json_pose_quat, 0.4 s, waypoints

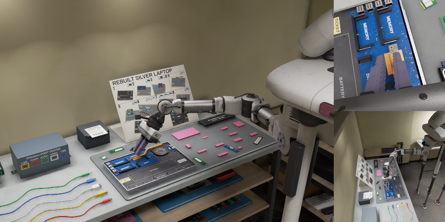R 812 276 58, 6 61 -79, 100 -10 0, 14. Base. Camera -441 1024 962, 73 -53 -44, -59 -81 0
{"arm": {"position": [0.812, 0.276, 0.058], "rotation": [0.217, -0.700, -0.636, -0.242], "gripper": 0.014}, "base": [0.000, 0.000, 0.000]}

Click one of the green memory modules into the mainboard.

{"arm": {"position": [0.779, 0.235, 0.080], "rotation": [0.182, -0.780, -0.537, -0.265], "gripper": 0.042}, "base": [0.000, 0.000, -0.001]}
